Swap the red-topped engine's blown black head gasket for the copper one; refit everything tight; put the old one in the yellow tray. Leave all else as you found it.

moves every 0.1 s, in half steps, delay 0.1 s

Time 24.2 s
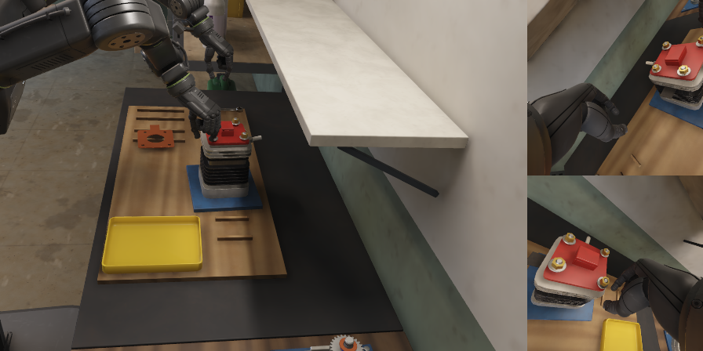C533 R480639503500600500598500478010t512523605i513555605m506536562r492533556l482533550e448557443 L482627563500600499402500521011t513477604i513444605m505463562r492466556l482467550e395566604

R541500567
R553500528
R534498461
R502496418
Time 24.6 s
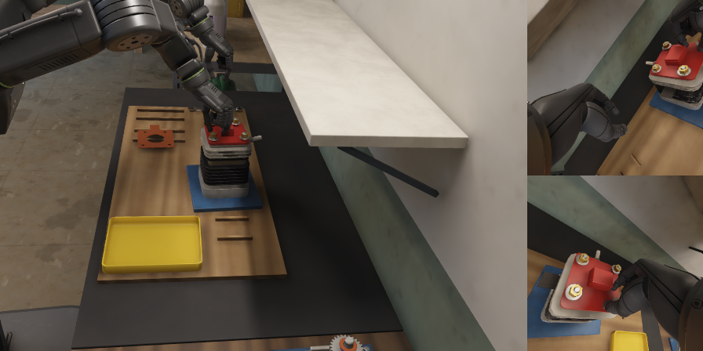C533 R488639508499600500598501478011t513522605i513555605m506536562r492533556l482533550e449560448 L482628564500600499402500521011t513477604i513444605m505463562r492466556l482467550e395566604

R461498428e494478445
R443500470
R460498534t493505499
R496500578t499502500
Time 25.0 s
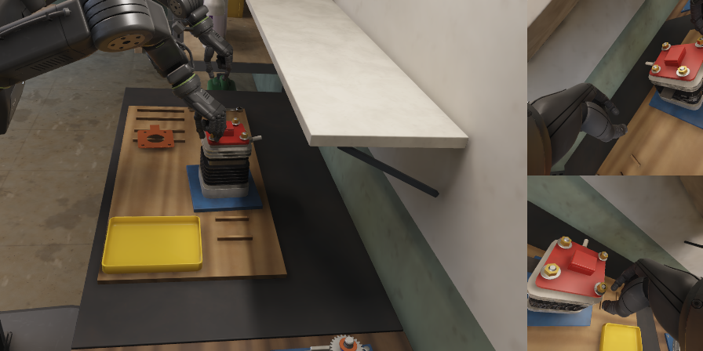C533 R481639503500600501598500478011t512522605i513555605m506536562r492533556l482533550e448557443 L482627562500600500402500521011t513477604i513444605m505463562r492466556l482467550e395566604

R535500568t500501500
R552500525
R534498459e503500466
R501498416e497482433
